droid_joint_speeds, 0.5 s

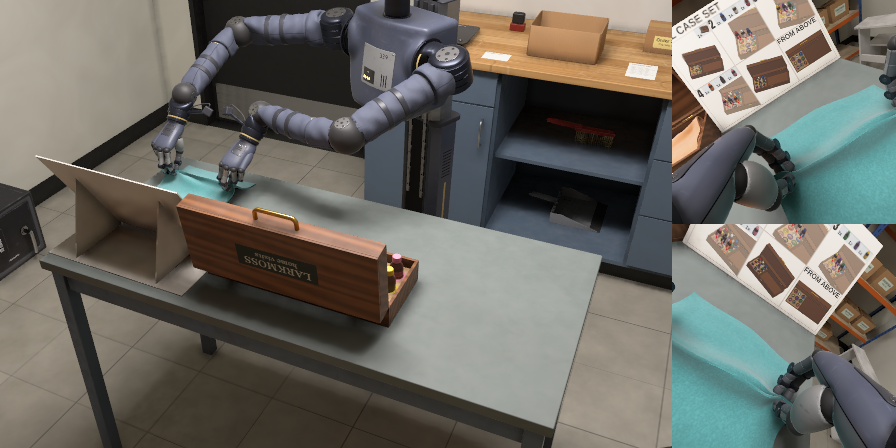R joints 79 60 -98 84 -97 34 -171, 617 -343 841, 1 4 -100, 95 32 2, 3, tips 16 41 122, 23 59 125, 6 58 124, -10 43 56, -22 42 51. L joints 69 -9 -92 74 30 -87 109, 546 -160 843, 9 -16 -98, -94 -33 -3, 1, tips 17 -42 122, 23 -59 125, 6 -58 124, -10 -43 56, -22 -42 51. Torso joints 671. Base. Camera 1451 1393 1885, -53 -64 -56, -76 65 -1

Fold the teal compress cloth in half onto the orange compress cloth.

[0.07, 0.03, 0.03, 0.06, 0.01, 0.09, 0.02, 1.00, 0.000, 0.002, 0.000, -0.001, -0.003, 0.000, 0.000, -0.002, 0.000, 0.000, 0.000, 0.000, 0.000, 0.000, 0.000, 0.08, 0.01, 0.02, 0.06, 0.08, -0.05, 0.00, 1.00, 0.000, 0.000, 0.000, 0.000, 0.000, 0.000, 0.000, 0.000, 0.000, 0.000, 0.000, 0.000, 0.000, 0.000, 0.000, -0.001, 0.000, 0.000, 0.000]
